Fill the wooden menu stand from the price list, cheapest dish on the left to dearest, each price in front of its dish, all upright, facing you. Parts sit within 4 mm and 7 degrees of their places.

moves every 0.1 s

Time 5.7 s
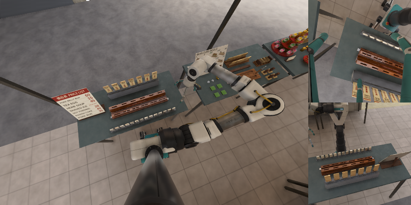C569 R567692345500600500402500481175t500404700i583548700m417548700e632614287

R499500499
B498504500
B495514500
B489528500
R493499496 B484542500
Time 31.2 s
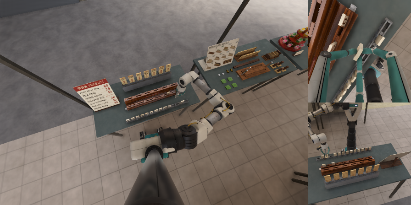C569 R566752367500600500532500405013t500486700i511506700m489506700e630678302

R426492496
R430503505
R436514516
R451526525
R465533530
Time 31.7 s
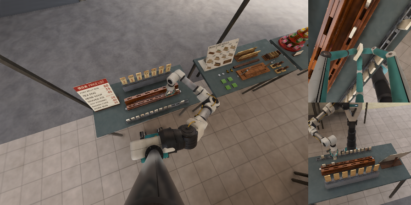C569 R543756371500600499532500405013t500486700i511506700m489506700e615689316

R479532528
R487526523
R493517514
R496509507
hold
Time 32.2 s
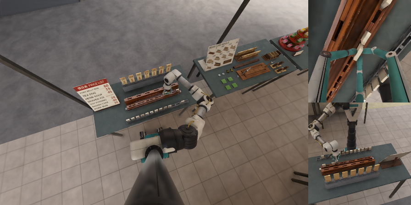C569 R539764379500600499532500405013t500486700i511506700m489506700e607693321

hold
hold
R499502500
R499505500
R499508500
R499511499
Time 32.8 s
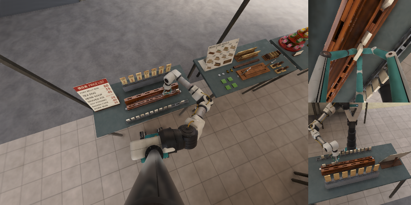C569 R539765379500600500532500405013t500486700i511506700m489506700e606694321

R499513498
R499513497
R500510497
hold
hold
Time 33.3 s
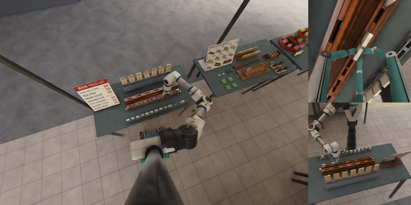C569 R539769379500600500532500405013t500486700i511506700m489506700e606695320

hold
hold
R499502499t500502500i500501500m500500499
R499503499t500501500i500501500m500500499
Rt500499500i501500500m499500500
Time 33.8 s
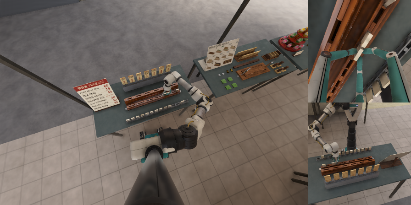C569 R539770379500600500532500405014t500486701i512507700m488507699e606695320

Rt500498500m499500501
Rt500498500i502500500m498501501
R499499499t500497500i503501500m498501500
R499493499t500495500i505503500m495503500
R499485497t500491499i508505499m492505499
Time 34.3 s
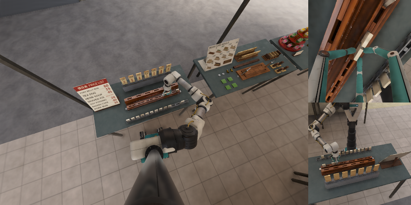C569 R539769379500600500532500405024t500480701i516509700m484509700e606695320

R502475491t500491499i508505500m492505500
R505470482t500495499i506504500
R510474466
R514482451
R517493439
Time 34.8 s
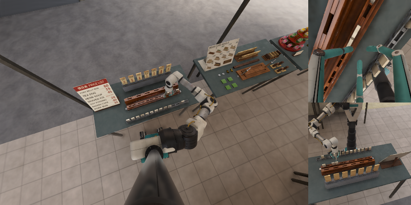C569 R542760369500600501532501405040t500474700i523513700m478513700e612691317

R519501435
R519510434
R518518438
R513528451
R508535466
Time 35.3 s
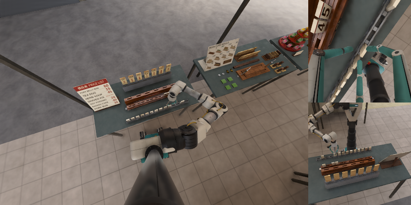C569 R548764348500600501532501405040t500474700i523513700m478513700e625687304

R504536481
R502531491
R500520496
R499511498
hold
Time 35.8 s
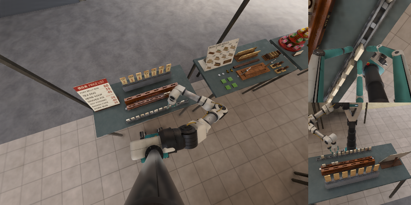C569 R549774344500600500532500405040t500474700i523513700m478513700e626689301

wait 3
Rt500502501i498499501m502498501
hold
Ri497498500m503498500
Rt500503500i496498500m504498500
Rt500504500i496498500m504498500
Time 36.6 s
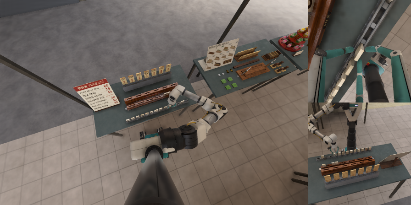C569 R549775344500600500532500405033t500476700i520512700m481511701e626690301

Rt500504500i496498500m504498500
Rt500504500i496498499m504498499
Rt500504499i496497499m505498499
Rt500504499i496498499m504498499
Rt500504500i497498500
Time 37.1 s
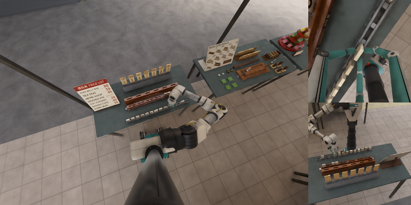C569 R549775344500600500532500405019t500483700i514508700m487508700e626690301

Rt500503500i497498500
Rt500504500
Rt500504499i499499500
Rt500505499
R499499499t500505499i499499499m501498500
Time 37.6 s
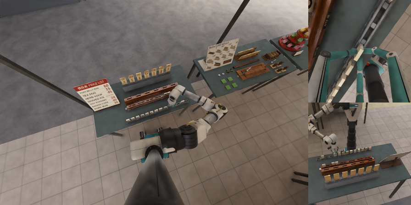C569 R549775344500600500532500405014t500487700i512507700m488508700e626690301

R499488499i499498499m501497500
R497476500i499497499m502496500
R485467507i499496499m502495499
R469465515i499495499
R452471524
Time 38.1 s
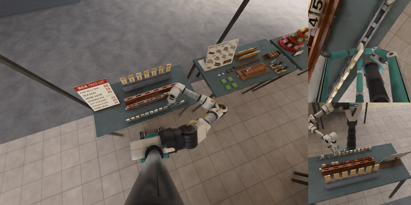C569 R546767346500600500532500405013t500487700i512507699m489507700e624689304

R440478531
R434485536
R433490538
R438497540
R447504540
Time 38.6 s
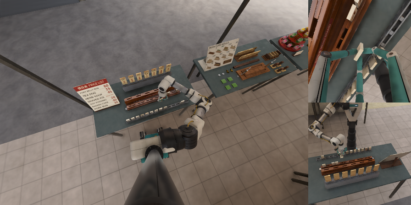C569 R523760359500600499532500405013t500487700i512506699m489507700e603698322

R461509535
R476512529
R487510518
R495506509
hold
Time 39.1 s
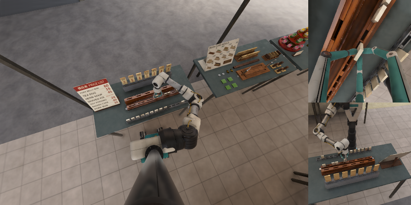C569 R514764370500600499532499405013t500487700i512506699m489507700e592700328

hold
R499501499501500500500
hold
hold
R498503499
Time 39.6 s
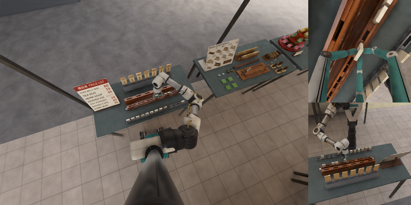C569 R514764370500600500532500405013t500487700i512506699m489507700e592700328

R497505499500501500500
R497509499
R498512499
R499513498
R500513498
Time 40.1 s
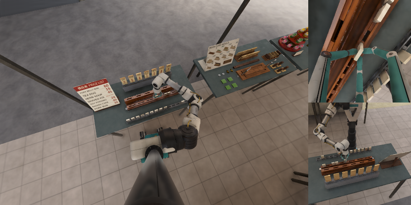C569 R513767370500600500531500405013t500487700i512506699m489507700e591701327

hold
hold
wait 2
R499501499
hold
Rt500503499i499500500m500500499
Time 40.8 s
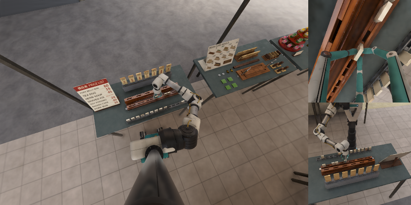C569 R513769370500600500531500405013t500487700i512506699m489507700e591701327

R499502499t500501500i499500500m500500499
R499503499t500499500i501500500m499500500
Rt500498500i502500500
Rt500498500m498500501
Rt500498500i503501500m497501500
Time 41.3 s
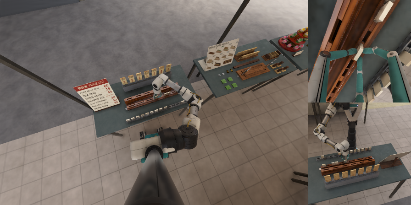C569 R513770370500600500531500405017t500485700i513507700m488507700e591702327

R500500499t500494500i505503500m495503500
R500493499t500490500i509505500m491505500
R501485497t500490499i508505500m492505500
R505475492t500495499i505503500
R511470483i501501500
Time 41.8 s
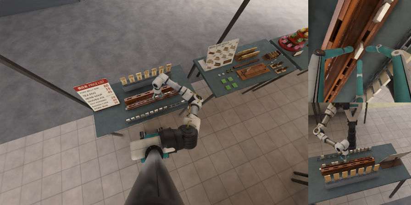C569 R514767370500600500531500405039t500474700i523513700m478513700e592701327

R522474469
R532482457
R539493447
R542501444
R542509444499499499500
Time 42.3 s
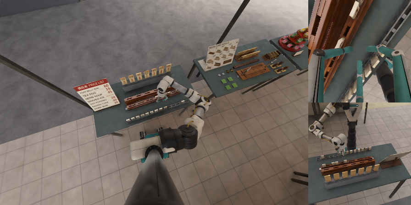C569 R525760355500600501531501405040t500474699i523513700m477513700e606697319

R539517447
R531527457
R521535469
R511536482
R505532491
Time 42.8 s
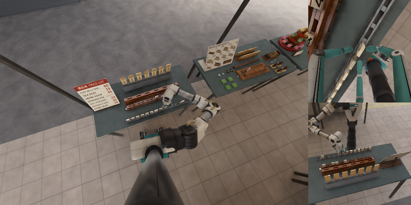C569 R536769340500600500532500405040t500474699i523513700m477513700e618695308

R502522496500500500500
hold
hold
R499502499
hold
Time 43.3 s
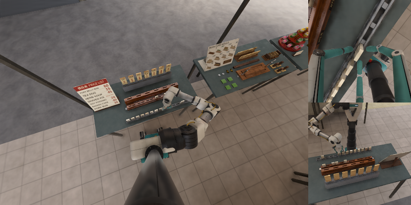C569 R537775339500600500532500405040t500474699i523513700m477513700e619697306

hold
Rt500502501i498499501m502498501
hold
Ri497499500m503498500
Rt500503500i496498500m504498500
Rt500504500m504498500
Ri497498500m504498500
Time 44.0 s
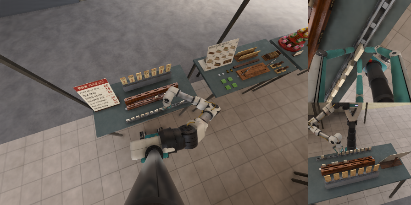C569 R537775339500600500532500405030t500478700i518511700m482510701e619697306

Rt500504500i496498499m504498499
Rt500504499i496498499m504498499
Rt500504499i496498499m504498499
Rt500504500i497498500m503498500
Rt500503500i497498500
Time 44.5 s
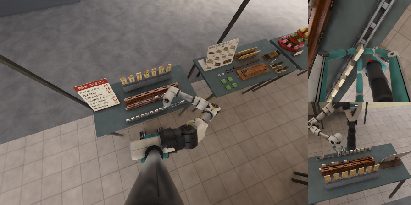C569 R537775339500600500532500405017t500484700i513508699m487507700e619697306

Rt500503500
Rt500504500i499499500
Rt500504499
R499498499t500504499
R499488499i499498499m502498499
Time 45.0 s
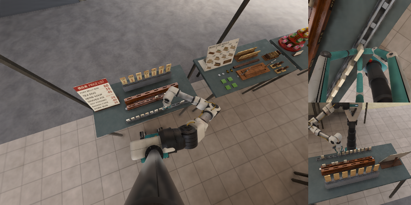C569 R537775339500600500532500405014t500487700i512508700m488508700e619697306

R499476501i499497499
R496469508i499496499m502497499
R492468519i498495499
R485475536m501496499
R479482552
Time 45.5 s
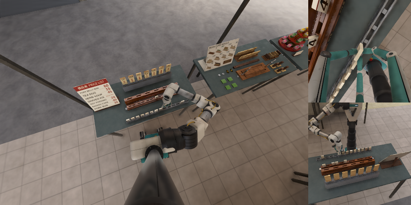C569 R535765344500600500532500405013t500487700i512506699m489507700e617695310

R474487561
R472489565
R473492562
R477496554
R483505539
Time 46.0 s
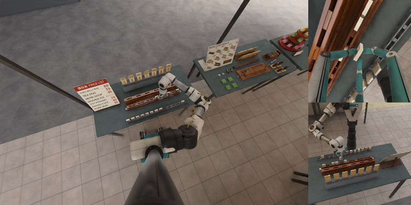C569 R526761368500600499532499405013t500486700i511506699m488506699e602696323

R489512523
R494512511
hold
R499504500
hold
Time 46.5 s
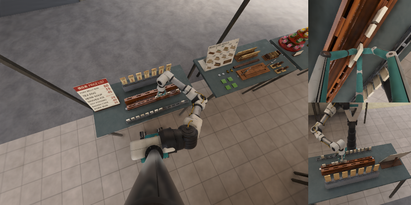C569 R523764374500600500532500405013t500486700i511506699m488506699e598697325

hold
hold
R500502499
R500504500
R499508500
